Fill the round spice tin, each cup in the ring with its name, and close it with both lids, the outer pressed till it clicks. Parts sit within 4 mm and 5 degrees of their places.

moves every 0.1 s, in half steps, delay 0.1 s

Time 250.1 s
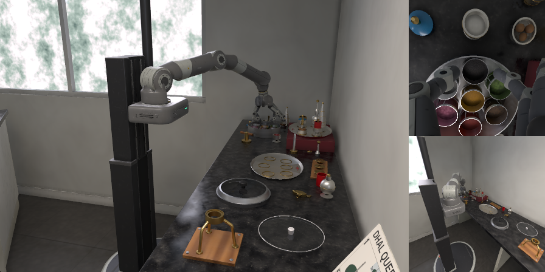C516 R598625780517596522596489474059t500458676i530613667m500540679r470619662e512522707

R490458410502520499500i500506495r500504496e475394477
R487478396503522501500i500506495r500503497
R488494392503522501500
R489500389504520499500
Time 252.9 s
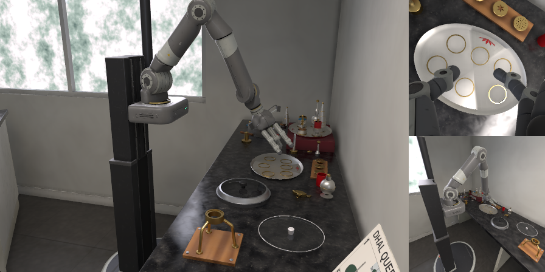C516 R580617614549587501515493401059t500458676i530622660m500540679r470625657e496472607

R490500391501522504500
R490500391500522506500
R491500393498522507500
R491498393500522506500
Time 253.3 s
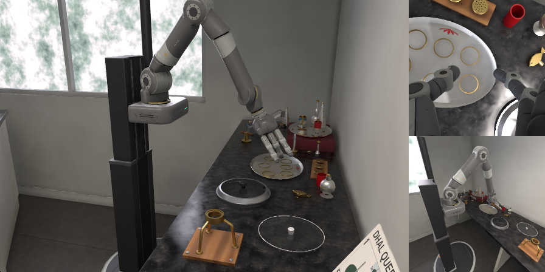C516 R578617593546589495500494400059t500458676i530622660m500540679r470625657e494472604

R490498391500522506500
R489500389500522506500
R493500393501522508500
R493500393501522508500
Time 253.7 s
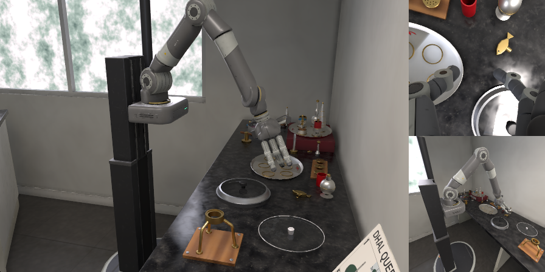C516 R575617565539591487481494402059t500458676i530622660m500540679r470625657e498476604

R493498393501522508500
R490500391501522508500
R490500391503522508500
R491500393502522506500
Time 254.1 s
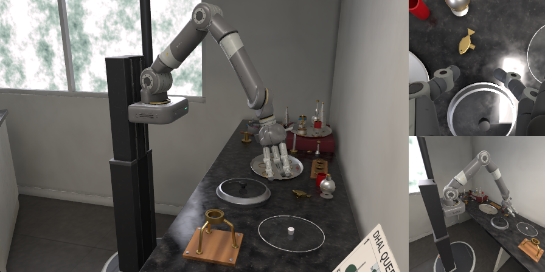C516 R573617544532593484468495406059t500458676i530622660m500540679r470625657e503481603

R490500391502522506500
R489500389502522506500
R492500391502522506500
R492500391501522504500
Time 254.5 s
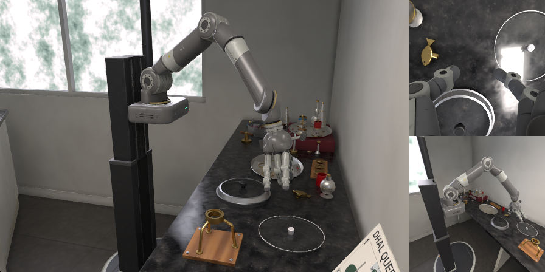C516 R571617520524595482452495412059t500458676i530622660m500540679r470625657e509491596

R490500391501522504500
R487504390501522502500
R491514401500520500500
R494522415500518500500
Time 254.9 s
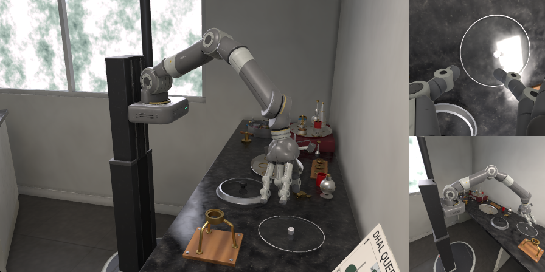C516 R568618493517596480437496423059t500458676i530622660m500540679r470625657e512512583

R497528442498514501500
R497530467497510499500
R500520487
hold
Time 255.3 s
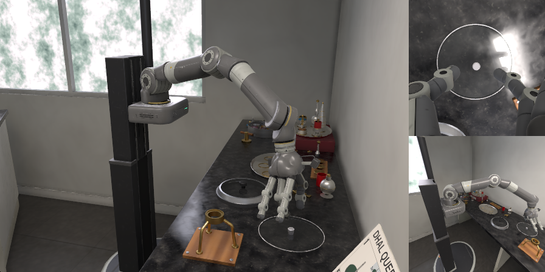C516 R567625481515597479429496429059t500458676i530622660m500540679r470625657e511523577

hold
hold
hold
hold
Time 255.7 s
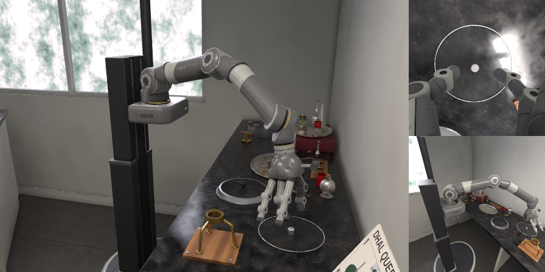C516 R567625481515596478429495429059t500458676i530622660m500540679r470625657e511523577

R496526501500502500500t500506500i500503497m500493500
R493552505t500512500m500487500
R494560502t500512500m500487500
R498548501t500504500m500498499
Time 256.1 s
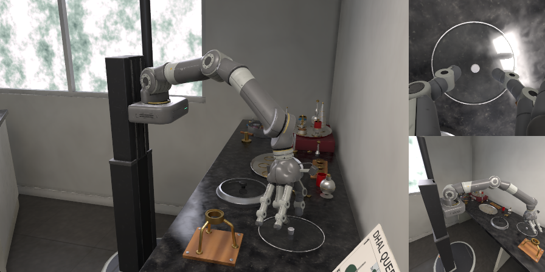C516 R566631482515596478429495430049t500462676i530621660m500535679r470625657e512525576

R498536501t500503500i500502498m500496499r500497503
R500522500498500501500t500504500i500504496m500496500r500500501
R500512500t500502499i500503497m500496499r500499501
R500506500t500502499i500502498m500497499r500497503
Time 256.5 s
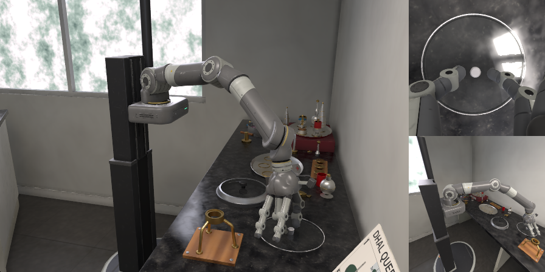C516 R566639482515596478429495430034t500470676i530620661m500526678r470624658e512531575

Rt500501500i500505496m500499500r500501499
Rt500502500i500503497m500498500r500498502
Ri500502498r500498502
Rr500496503
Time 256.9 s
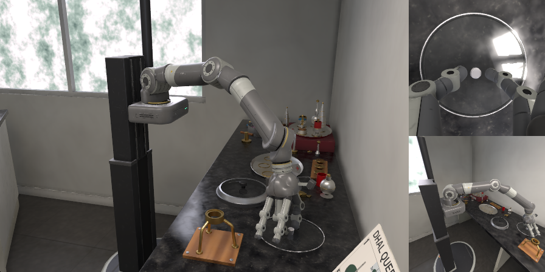C516 R566640482515596478429495430029t500472675i530619662m500524678r470622659e512531575

Ri500501499m500498500r500498502
Rt500501500r500499501
Rr500497502
Rt500503501i500508493m500498501r500504496
Rt500504501m500496501
Rt500504500
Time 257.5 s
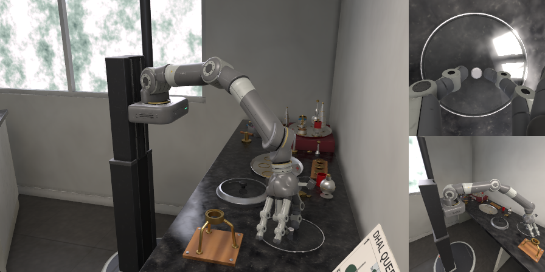C516 R566640482515596478429495430025t500473676i530619662m500522678r470620661e512531575

Rt500505500m500495500
Rt500506500m500494500
Rm500499500
Rt500501500m500497499
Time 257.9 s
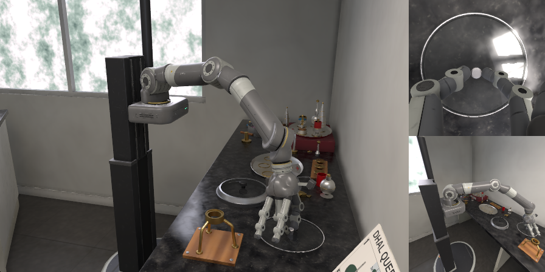C516 R566640482515596478429495430018t500477676i530622659m500518679r470624657e512531575

Rt500503498i500501499m500492496r500498502
Rt500506497i500497502m500486494r500494505
Rt500508497i500493506m500485494r500493506
Rt500508497i500492507r500492506
Ri500494505r500492506
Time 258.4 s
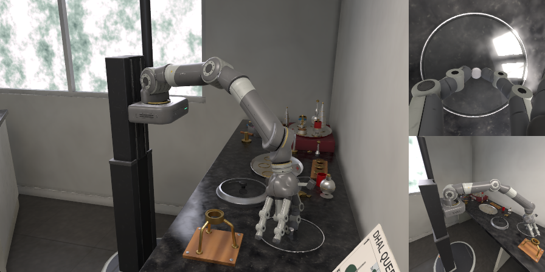C516 R566640482515596478429495430015t500479676i530616665m500517678r470619662e512531575

Ri500495504r500492506
R501496502i500496503r500492505
R501488502r500492505
R502464499i500498501r500492505
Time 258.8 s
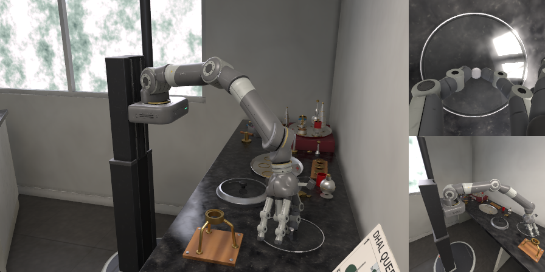C516 R566640482515596478429495430015t500479675i530610669m500517678r470611668e512531575

R500440500r500492505
R499418511500496500500r500492505
R501406527501490502500i500497502r500493504
R506414553501486502500i500495503
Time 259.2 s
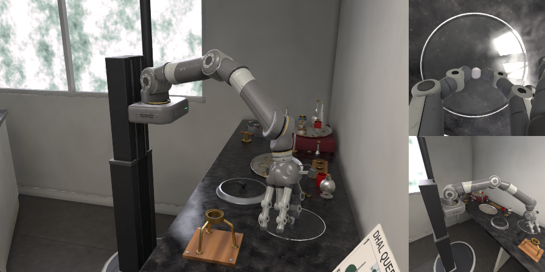C516 R566628483515596478430495429015t500479675i530608670m500517678r470601674e512522578

R508434580502484499500
R510456596502484499500
R510472602501484502500
R509486605501484502500i500498501r500499500
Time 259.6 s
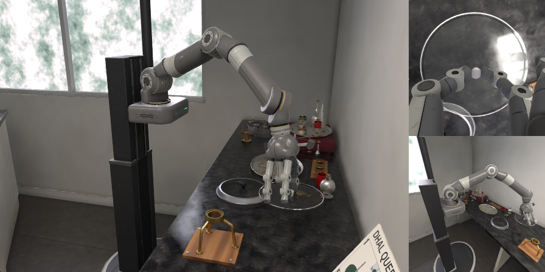C516 R568612501518596480439495421015t500479675i530603673m500517678r470597676e511497592

R509492607501486502500
R509496607503486501500
R511498606503484501500i500498501r500498501
R509500605501484502500
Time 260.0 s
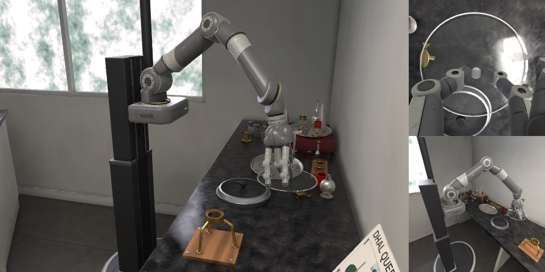C516 R570611525520596482449495414015t500479675i530602674m500517678r470597676e510486605

R509500605501484502500
R509498607502484499500
R509498607502486499500
R509500605501486502500
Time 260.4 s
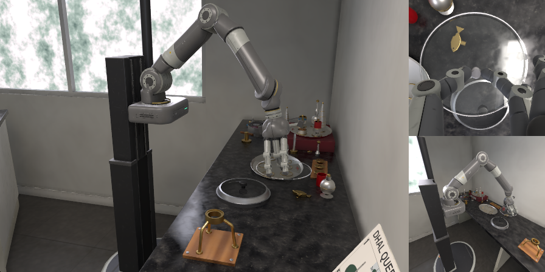C516 R572611549522596485460495409015t500479675i530600674m500517678r470595676e507478616

R511500606501484502500
R511500606502484499500
R509498605502486499500
R509498605501486502500
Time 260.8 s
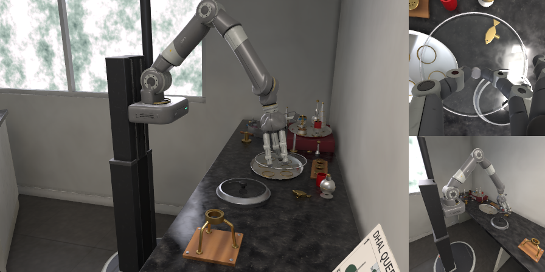C516 R575611569524596487470495405015t500479675i530600674m500517678r470595676e505474623

R511500604501484502500
R509500607500484500500
R509498605500484500500
R509498605503484501500
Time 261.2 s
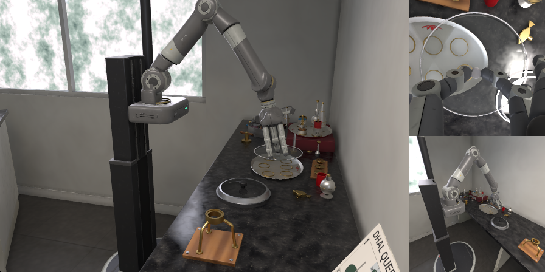C516 R577611596525596490482494402015t500479675i530600674m500517678r470595676e503470637

R511500604503484501500
R511500604500486500500
R509500605500486500500
R509498607502484499500
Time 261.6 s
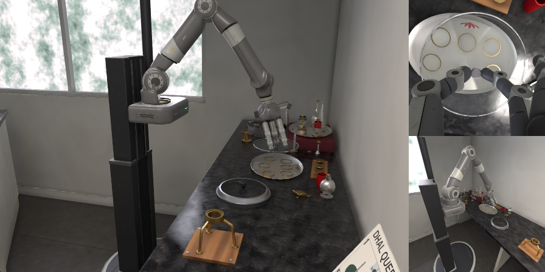C516 R580611620526596493494495400015t500479675i530600674m500517678r470595676e502468648

R511498604502484499500
R511500604500484500500
R509500607500484500500
R509498607502486499500
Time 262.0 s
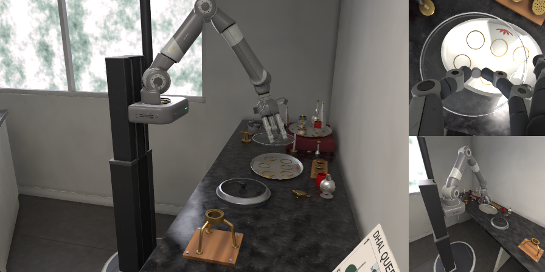C516 R582611643526596497506495400015t500479675i530600674m500517678r470595676e500469659

R509498605502486499500
R509498605500484500500
R511498606500484500500
R511500604500484500500
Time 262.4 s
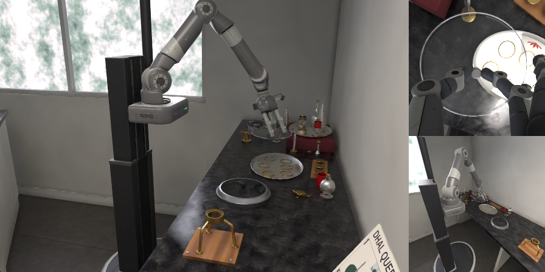C516 R584610667527596500518495402015t500479675i530600674m500517678r470595676e499471669

R508500603502484499500
R509498605502484499500
R509498607500486500500
R511498606500486500500
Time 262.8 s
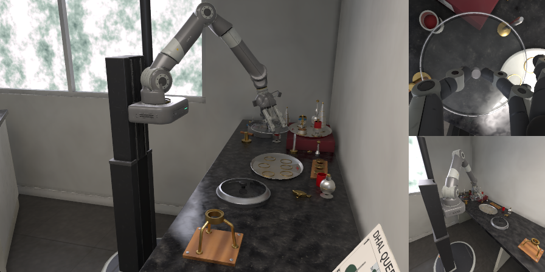C516 R587610691526596503529495405015t500479675i530600674m500517678r470595676e499475680

R511500604502484499500
R510500602502484499500
R509498605502484499500
R509498607502484499500
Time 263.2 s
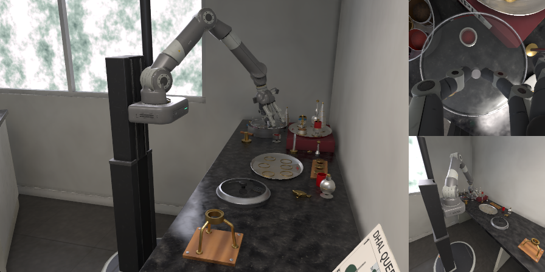C516 R589610714525596506540495409015t500479675i530600674m500517678r470595676e499481689

R511498604499484498500
R511498604499486498500
R509498605502486499500
R511502604502484499500
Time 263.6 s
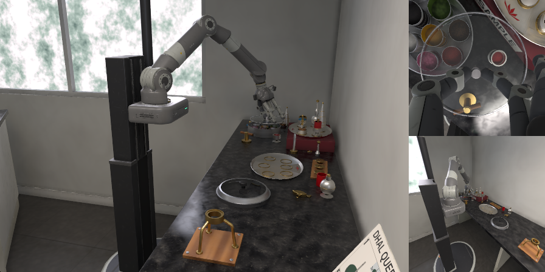C516 R591610735525596508550495413015t500479675i530600674m500517678r470595676e500488696

R509506600502484499500
R508516590502486499500
R506522574502488499500
R506528547502492499500
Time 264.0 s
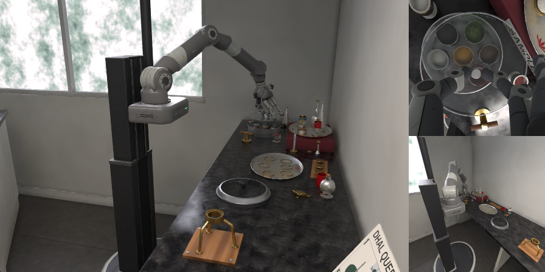C516 R594613760523597512560495420015t500479675i530600674m500517678r470595676e503502705

R503528522501494497500
R500518506
hold
hold
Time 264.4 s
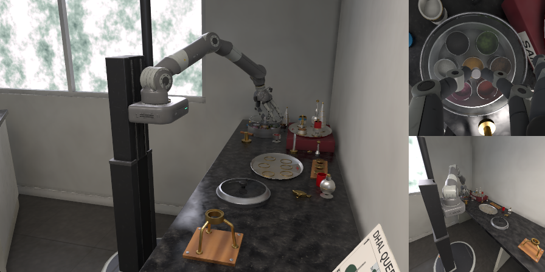C516 R594618764524596513563495423015t500479675i530600674m500517678r470595676e504506707

hold
R493512498499500503500
R489526498497500503500
R493532498
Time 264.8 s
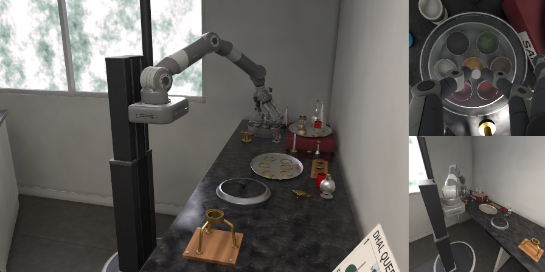C516 R593620764523597512563495423015t500479675i530600674m500517678r470595676e505508708

R497528499
R499520498
R499514498
R500510500
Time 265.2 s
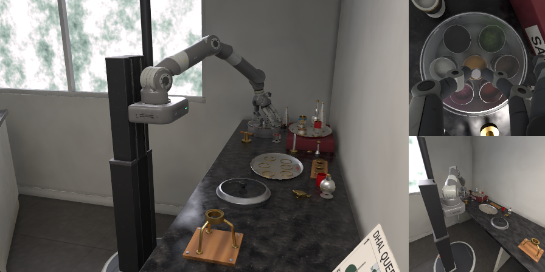C516 R593626764522597512563495423015t500479675i530600674m500517678r470595676e506511708

R500506500
hold
hold
R499500498
Rt500508497i500499500m500487496
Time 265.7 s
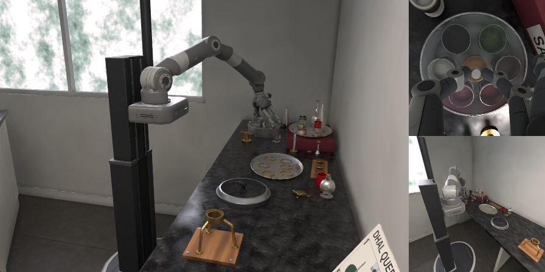C516 R593627764522597512563495423015t500479675i530600674m500517678r470595676e506511708

hold
Ri500498501
Ri500497501
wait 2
R499500498t500504499m500494498
R499502498t500501500i500502499m500499500
